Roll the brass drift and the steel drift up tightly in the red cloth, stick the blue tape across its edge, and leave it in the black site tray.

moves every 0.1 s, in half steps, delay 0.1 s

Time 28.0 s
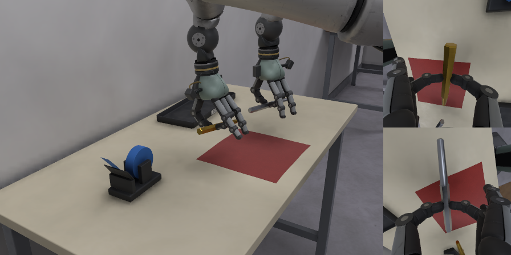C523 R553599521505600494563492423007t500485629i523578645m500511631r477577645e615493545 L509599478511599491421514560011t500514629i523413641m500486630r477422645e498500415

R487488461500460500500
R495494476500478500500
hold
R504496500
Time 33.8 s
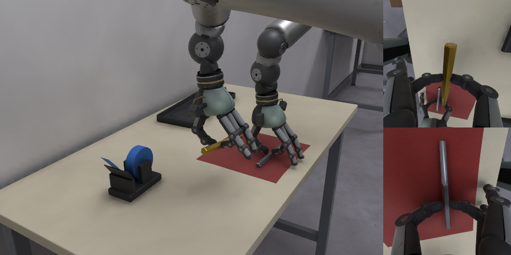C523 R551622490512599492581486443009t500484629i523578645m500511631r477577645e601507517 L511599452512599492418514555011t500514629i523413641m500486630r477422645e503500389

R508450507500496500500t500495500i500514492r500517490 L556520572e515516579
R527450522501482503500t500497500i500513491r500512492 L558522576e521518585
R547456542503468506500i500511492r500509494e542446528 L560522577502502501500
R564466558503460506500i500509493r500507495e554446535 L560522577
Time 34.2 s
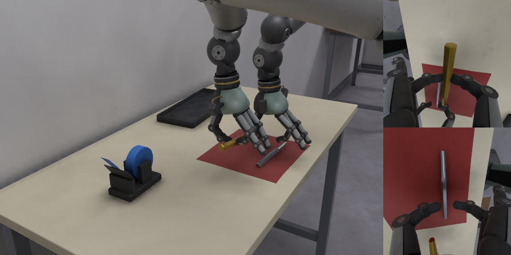C523 R553613492511599493584487448021t500479629i523593637m500519631r477594635e605500519 L522604467512599492418514555011t500514629i523413641m500486630r477422645e507501406

R571474565503456506500i500506495r500505496e564464545 L562522578
R574480569503452506500e575486558 L560524577500502500500
R572482568502452505500e582500562 L554526571
R569482566501454507500r500503497e588502556 L541538555
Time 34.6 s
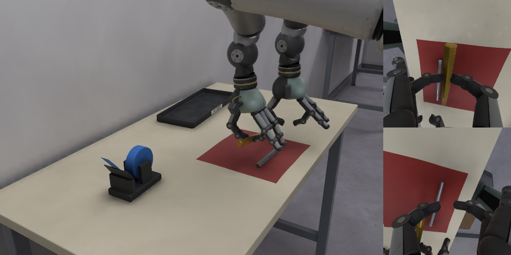C523 R567607506507600498597493478022t500479629i523602630m500519631r477600631e620491529 L535610484512599492419514557011t500514629i523413641m500486630r477422645e515506424

R566480562501456507500e594504550 L527546533e523548540
R559482554502462505500e583504539 L513542514
R548486541501470503500e566510530 L503534502
R526490519501482503500 L497524496
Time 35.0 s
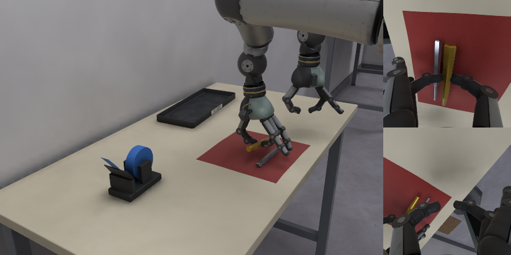C523 R581603520501600500600499510022t500479629i523602629m500519631r477600632e640491540 L542620493511599491419514557011t500514629i523413641m500486630r477422645e521514434

R509496505 L498520495
L499514497
L499514497
hold
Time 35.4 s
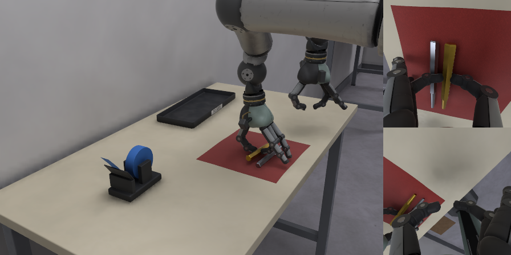C523 R585602522500600500598500518022t500479629i523602629m500519631r477600632e646492542 L542625493511599492419514557010t500514629i523413641m500486630r477422645e521517434

L502502497t500491494m500513494
hold
hold
hold
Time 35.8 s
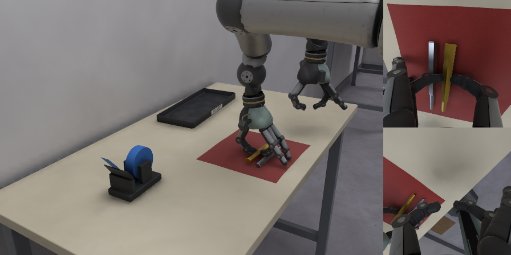C523 R585602522500600500598500517022t500479629i523602629m500519631r477600632e645492542 L541625493512599492419514557010t500514629i523413641m500486630r477422645e521518434

hold
R499498497
hold
R499498497
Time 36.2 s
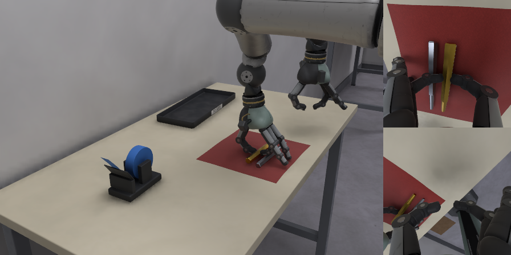C523 R584602522500600500598500517022t500479629i523602629m500519631r477600632e645492542 L541625493512599492419514557010t500514629i523413641m500486630r477422645e521518434

hold
hold
Lt500495497i500499500m500507497
Lt500499500m500501500
L502500497t500501500m500499500
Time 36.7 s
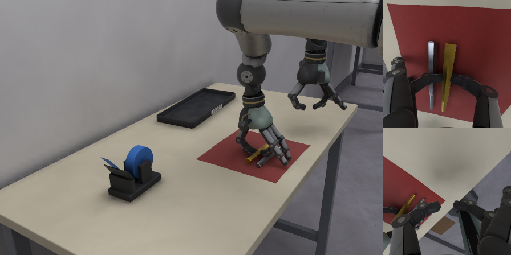C523 R584602522500600500598500517022t500479629i523602629m500519631r477600632e645492542 L541625493512599492419514557011t500515629i523413641m500486630r477422645e521518434

L502496497i500500501
L502486497t500502500i500502501m500499500
L500472496i500501500m500499500
L501458489503500504500t500505500i500495497m500496500r500492496
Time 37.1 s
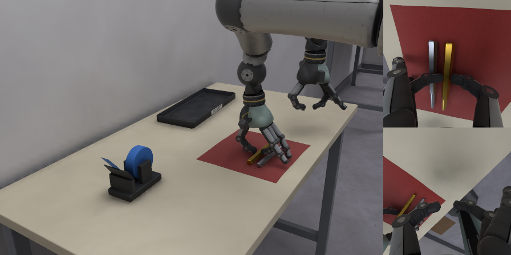C523 R584602522500600500598500517022t500479629i523602629m500519631r477600632e645492542 L542624493511599492419514557013t500516629i523414642m500485630r477422645e521517434

L502448480505500507500i500491494r500486492
L503434474508500511500i500485489m500497501r500486492
L500424470508500511500i500490492r500487491
L501428473508500511500r500489491
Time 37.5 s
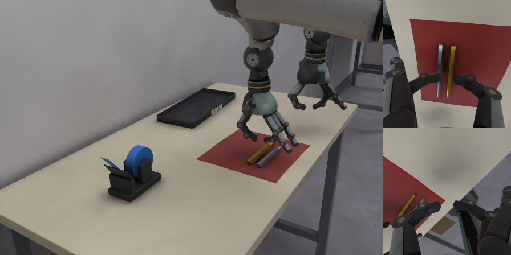C523 R584602522500600500598500517022t500479629i523602629m500519631r477600632e645492542 L542611489505600496418506557021t500520629i523408638m500481630r477409638e518510429

L502444476506500510500t500501500i500495496r500491493
L502466485i500495496r500494495
hold
L500498500500500500500
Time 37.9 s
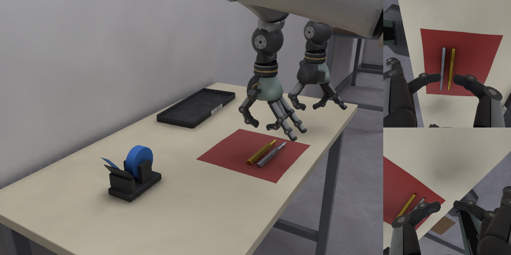C523 R584602522500600500598500517022t500479629i523602629m500519631r477600632e645492542 L541601485500600500418500557022t500520629i523405636m500481631r477398630e515502423

Li500496497r500497497
Lr500496496
Lt500506507i500496496m500494506r500496496
Lt500521515i500495496m500477515
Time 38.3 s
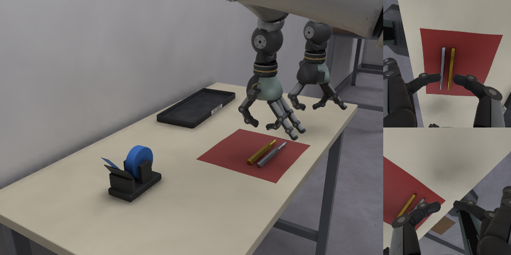C523 R584602522500600500598500517022t500479629i523602629m500519631r477600632e645492542 L541601486500600500418500557022t500521629i523402634m500481631r477400632e515502423

Lt500540517m500458516
Lt500545510m500454508
Li500496496m500468501
Lt500520498i500497497m500484498
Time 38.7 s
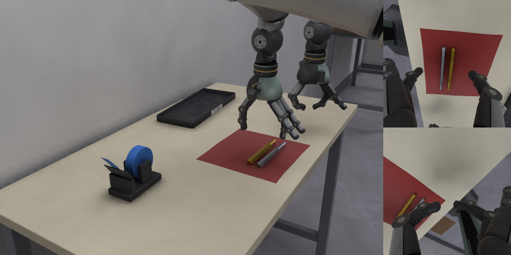C523 R584602522500600500598500517022t500479629i523602629m500519631r477600632e645492542 L541601486500600500418500557107t500561648i523400631m500436648r477400632e515502423

Lt500510498i500497497
hold
hold
Rt500494506m500506506
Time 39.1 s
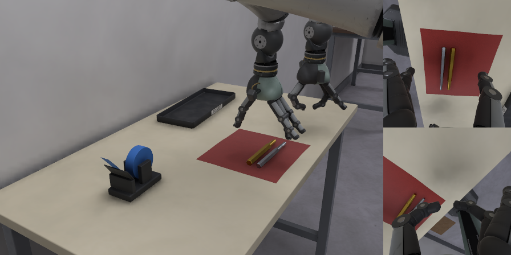C523 R584602522500600500598500517022t500479629i523602629m500519631r477600632e645492542 L541601486500600500418500557126t500575645i523400631m500426647r477401632e515502423

Rt500478516m500523515
Rt500460517m500542516
Rt500456510m500546508
Rt500465501
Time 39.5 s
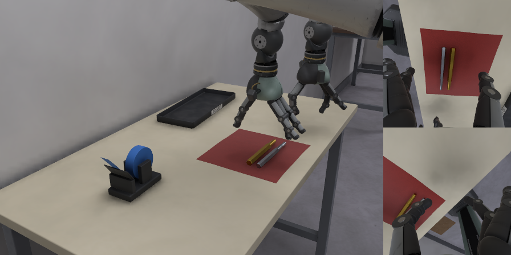C523 R584602522500600500598500517080t500452647i523602629m500550648r477600632e645492542 L541601486500600500418500557126t500575645i523400631m500426647r477401632e515502423

Rt500479497m500516498
hold
hold
R498500495500496500500t500501500m500498500r500503498 L502502492500512500500t500499500i500498498m500502500r500497497
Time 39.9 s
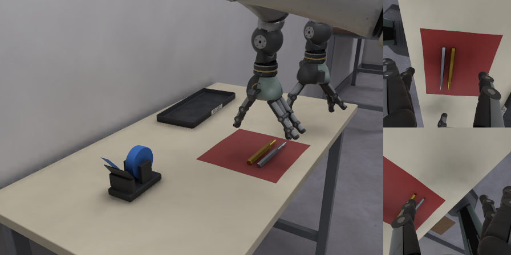C523 R584602522500600500598500517126t500425645i523602629m500574647r477600631e645492542 L541601486500600500418500557126t500575645i523400631m500426647r477401632e515502423

R497500489500490500500t500505500m500494500 L503504486500526500500t500495500m500505500
R494502485500486500500t500509500m500491500 L504504481500532500500t500492500m500508500
R494502485500484500500t500510500m500490500 L504504481500534500500t500490499i500497497m500510500
R494502485501484498500t500510500m500490500 L505504482500536500500t500490499m500510500e498492495
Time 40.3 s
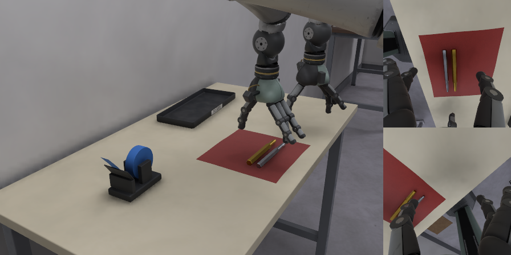C523 R583603520500600500597500525117t500432645i523602629m500566647r477602629e644492542 L542602483500600500430500572118t500569646i523401632m500433647r477401633e514501422

R494502485501482498500t500508500m500490500 L505506482500536500500t500492499m500510499e500490496
R495502484500480500500t500506499m500490499 L504506481500534500500t500493500m500511500
R494504483500480500500t500506499m500489499 L504506481500536500500t500494500m500511500
R494504483500482500500t500506500m500489500 L505504482500536500500t500494500m500511500
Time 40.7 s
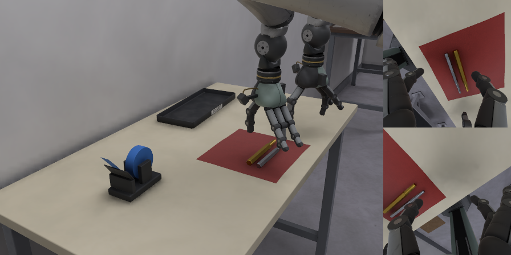C523 R582604517500600500592500538095t500441645i523602629m500553647r477602629e641492541 L543604480500600500452500588095t500559645i523401632m500446647r477401633e514499420

R493502484500482500500t500507500m500489501 L505504482501534498500t500493500m500511500
R494502483500482500500t500508500m500489501 L505504482501534498500t500492500m500511500
R494502483500480500500t500509500m500488500 L505504482500536500500t500491500m500512500
R494504483500480500500t500509500m500488500 L505506482500534500500t500491500m500512500
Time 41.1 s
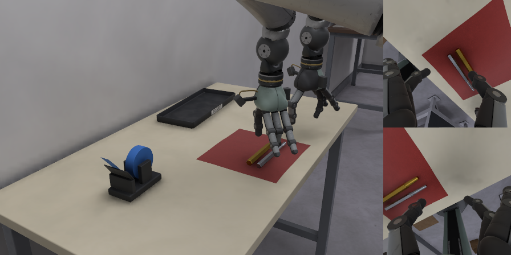C523 R580605514501600500586499551074t500448645i523602629m500540647r477603629e637492539 L544605476500600500477500597075t500552645i523401632m500460647r477401633e513499418

R494504485500482500500t500509500m500489500 L505506482500534500500t500491500m500512500
R494502485500482500500t500509500m500495500 L504504481500536500500t500491500m500505500
R494502485502482501500t500509500m500494500 L504504484500536500500t500491500m500505500
R494502483502480501500t500509500 L505504482500536500500t500491500e501492498
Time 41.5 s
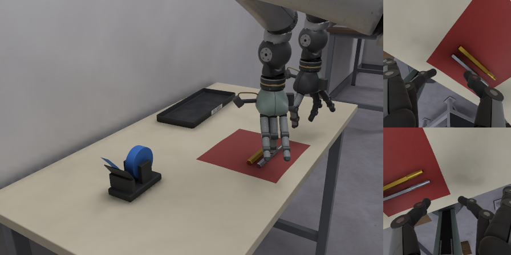C523 R579606511501600500578500563054t500458645i523602629m500530647r477603629e634492538 L544607473500600500504500600054t500542645i523401632m500471647r477401633e512498417

R494504483500480500500t500510500 L505504482500534500500t500490500m500503500
R493504484500482500500 L505504482500534500500t500489500
R494504485500482500500t500503499i500499501m500494498r500499501 L505506482500534500500t500497499i500497497m500506499r500497497
R494502485499482502500t500502500i500501500m500500499r500501500 L503506483500536500500t500498499i500496497m500501500r500496497
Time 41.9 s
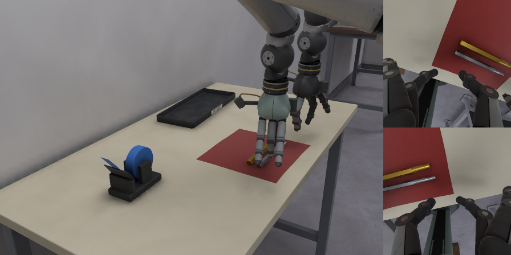C523 R577607508501600500568499573040t500467645i523602629m500526647r477602629e631492537 L545608469500600500530500595040t500532646i523401632m500474647r477401633e512497416

R496502486499484502500t500504500m500501500 L504506484500534500500t500497499m500499500
R496500486500486500500t500504499i500499501m500498499r500499501 L506504485500532500500t500496500
R497500489500488500500t500507498i500497503m500490497r500497503 L504502484500530500500t500497500
R498500495500494500500t500502500i500501499m500502501r500500499 L501502489500518500500
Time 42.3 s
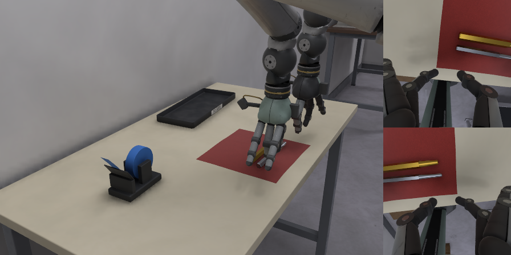C523 R576607505500600500559500581035t500471645i523601631m500523646r477602630e629492536 L546609466500600500553500585037t500529645i523398630m500474646r477398630e512496415

Rr500501499
Rr500502498
L503498499
Rm500501500
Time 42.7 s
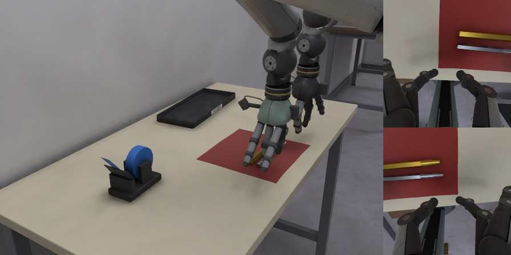C523 R575608505500600500557500582036t500472645i523602629m500526647r477602629e628492535 L546610465500600500557500582036t500528645i523397629m500474646r477398629e512496414

hold
L501498498
R504498497 L499498497
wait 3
R505520491e487510495 L512516502
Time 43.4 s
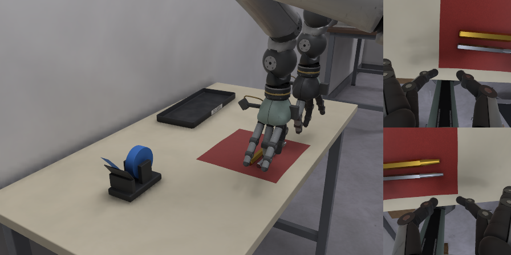C523 R576607505500600500557500582036t500472645i523603629m500526647r477602629e628492535 L546609465500600500557500582036t500528645i523397629m500474646r477398629e512496414

R506542485 L523534508
R506550485500498500500 L521544507500498500500e509528533
R504546493 L511542504
R503534495 L504532500
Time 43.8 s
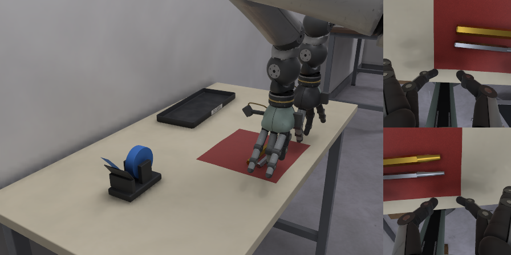C523 R576615503500600500557500582036t500472645i523603629m500526647r477603629e625496535 L549616466500600500557500582036t500528645i523397629m500474646r477398629e513500418

R502522497 L504522497
R501516498502500501500 L504518497
R503516499e495524502 L501514498
R503510499e500520504 L500508500
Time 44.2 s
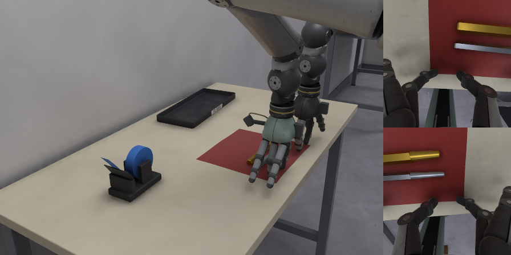C523 R577621502500600500557500582036t500472645i523603629m500526647r477603629e623500535 L550622467500600500557500582036t500528645i523397629m500474646r477398629e513504421

Re501510503
hold
hold
R501504498t500503500m500496500 Lt500497500m500503500
R500504496t500505500m500495500 L502502501t500496500m500504500
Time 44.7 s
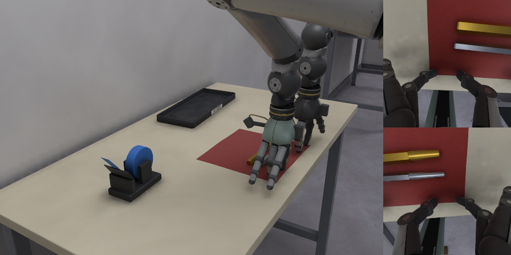C523 R577622502500600500557500582036t500472645i523603629m500526647r477603629e624502536 L550623467500600500557500582036t500528645i523397629m500474646r477398629e513505421

R498504495m500495500 L503502504m500504500
R498504495t500505500m500495500 L505502503t500496500m500504500
R498504495t500504500m500495500 L503502502t500496500m500504500
R500504496t500504500 L503502502t500496501m500504501
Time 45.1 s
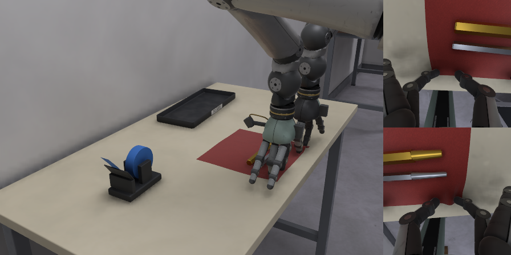C523 R576622501500600500557500582027t500476645i523603629m500521646r477603629e623503535 L550623468500600500557500582028t500524644i523397629m500478646r477398629e513505421

R500504496t500504500m500496500 L503502502m500504501
R500502496t500504500m500496500 L505502503t500496500m500504500
R500502496t500504500m500496500 L505504503t500495500m500505500
R498502495m500496500 L503504502m500505500
